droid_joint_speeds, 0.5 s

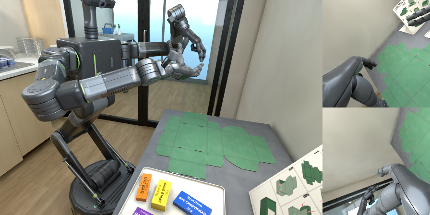R joints 81 43 -70 97 -45 22 -89, 539 -3 438, -7 89 46, 68 38 -63, 96, tips 15 -12 123, 23 106 124, 6 106 125, -10 40 66, -21 39 60. L joints 94 42 -51 107 69 -110 52, 472 201 397, 0 0 -100, -100 0 0, 96, tips 15 12 123, 23 -106 124, 6 -106 125, -10 -40 66, -22 -39 60. Torso joints 300. Base. Camera 772 -702 557, -40 81 -43, 88 47 5

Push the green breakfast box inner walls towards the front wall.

[-0.26, -0.22, 0.09, 0.03, 0.79, -1.20, 0.88, 0.00, 0.000, 0.000, 0.000, 0.000, 0.000, 0.000, 0.000, 0.000, 0.000, 0.000, 0.000, 0.000, 0.000, 0.000, 0.000, 0.00, 0.00, 0.00, 0.00, 0.00, 0.00, 0.00, 0.00, 0.000, 0.000, 0.000, 0.000, 0.000, 0.000, 0.000, 0.000, 0.000, 0.000, 0.000, 0.000, 0.000, 0.000, 0.000, 0.000, 0.000, 0.000, 0.000]
